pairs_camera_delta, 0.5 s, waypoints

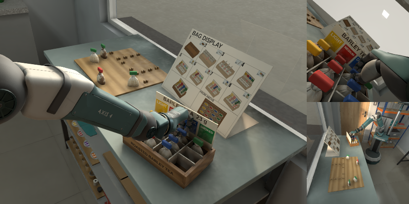R 91 93 828, 28 59 76, 64 -71 31, 8, tips 15 35 124, 21 58 125, 4 58 125. Base. Camera 642, 5 -82 -57

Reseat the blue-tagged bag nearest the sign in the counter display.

position x=+1 y=-7 z=-5 rotation rx=+0.0 ry=-0.1 rz=+0.0 grip=-8 thumb thumb_x=+1 thumb_y=+11 thumb_z=-4 index index_x=+0 index_y=-5 index_z=-1 middle middle_x=+1 middle_y=-4 middle_z=-1 | base forward=+0 left=+0 turn_left=+0.0
